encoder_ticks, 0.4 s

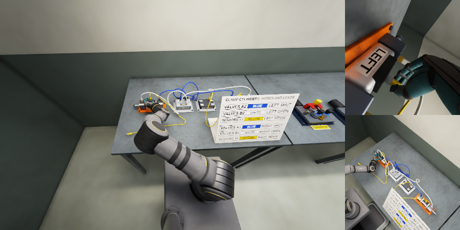R joints -67 62 -47 103 -3 -52 -35, 596 282 941, 95 -6 -29, 9 99 6, 9, tips 16 26 105, 21 48 106, 7 48 105. Torso joints 582. Base. Camera 13 156 1545, 59 -3 -81, -6 -100 0
1286,2752,1516,3220,2016,1451,1655,9,16,26,105,21,48,106,7,48,105,582,0,0,2048

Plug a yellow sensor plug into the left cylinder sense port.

1277,2748,1517,3232,2023,1447,1650,17,16,21,105,21,53,106,7,54,105,582,0,0,2048
